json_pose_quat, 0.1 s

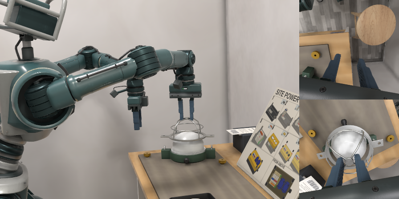R 554 -58 162, 0 0 -100, -90 44 0, 24. L 425 135 106, 1 -1 -100, 44 90 0, 37. Base. Camera -58 -1662 545, 28 94 -18, 95 -29 -5
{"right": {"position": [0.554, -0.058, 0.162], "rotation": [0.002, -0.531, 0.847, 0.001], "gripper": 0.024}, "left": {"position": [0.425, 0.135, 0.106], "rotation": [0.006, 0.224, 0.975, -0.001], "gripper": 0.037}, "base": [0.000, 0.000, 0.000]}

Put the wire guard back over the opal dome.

{"right": {"position": [0.554, -0.059, 0.146], "rotation": [0.003, -0.531, 0.847, 0.000], "gripper": 0.010}, "left": {"rotation": [0.003, 0.226, 0.974, 0.000]}}
